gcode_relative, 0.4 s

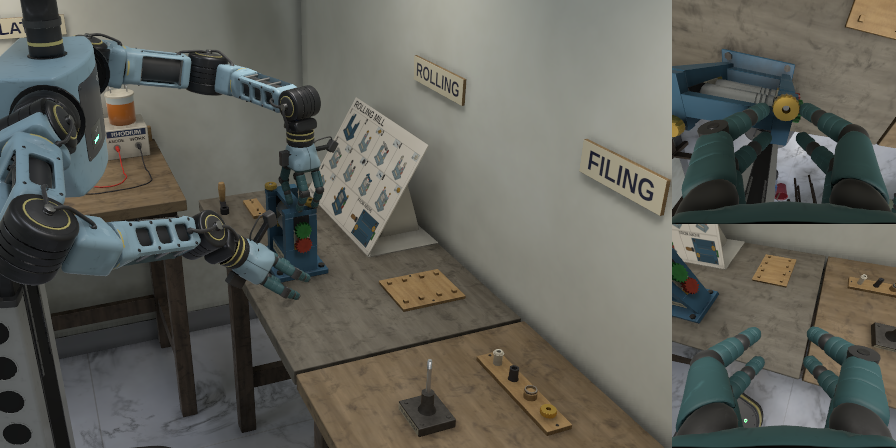R 461 -218 977, 66 38 -64, 50 -87 0, 47, tips 19 -31 131, 19 32 131, -19 31 131, -19 -31 131. L 515 102 988, 0 0 -100, 41 -91 0, 30, tips 19 23 131, 19 -23 131, -19 -22 131, -19 22 131. Base. Camera 386 -1447 1681, 12 89 -44, 99 -13 0

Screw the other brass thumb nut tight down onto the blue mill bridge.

T1 G91 G1 X0.0 Y0.0 Z0.0 A0.0 B0.0 C0.0 S46.8
T2 G91 G1 X15.8 Y-7.2 Z0.7 A0.1 B-0.3 C50.3 S29.4
T2 M100 (thumb) 0.0 0.5 1.1
